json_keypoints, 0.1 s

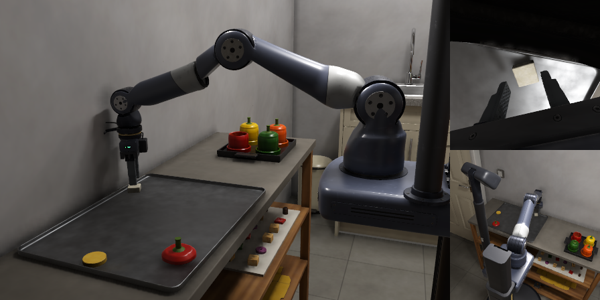R 702 116 46, -1 0 -100, 46 -89 0, 48. Base. Camera -5 1082 461, 38 -88 -28, -92 -39 -3
{"arm": {"points": [702.6, 115.8, 166.0, 686.0, 146.2, 46.1, 717.3, 85.4, 45.9]}, "base": [0.0, 0.0, 0.000]}

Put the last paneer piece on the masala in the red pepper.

{"arm": {"points": [704.1, 118.3, 163.3, 687.9, 149.0, 43.4, 719.1, 88.2, 43.1]}, "base": [0.0, 0.1, 0.000]}
